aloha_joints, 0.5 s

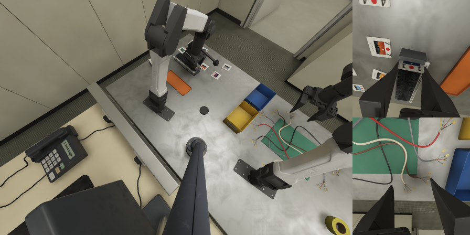R joints 1 26 73 82 91 0, 397 -296 120, -2 -2 -100, -3 100 -2, 75. L joints 2 15 102 59 99 82, 404 271 51, 7 16 -98, -98 18 -5, 49. Camera -116 34 619, 29 22 -93, 61 -79 0
[0.039, 0.265, 1.784, 1.023, 1.731, 1.425, 0.66, 0.024, 0.453, 1.275, 1.437, 1.593, -0.006, 1.00]

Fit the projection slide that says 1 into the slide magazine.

[0.039, 0.265, 1.784, 1.023, 1.731, 1.425, 0.86, 0.024, 0.453, 1.275, 1.437, 1.593, -0.006, 1.00]
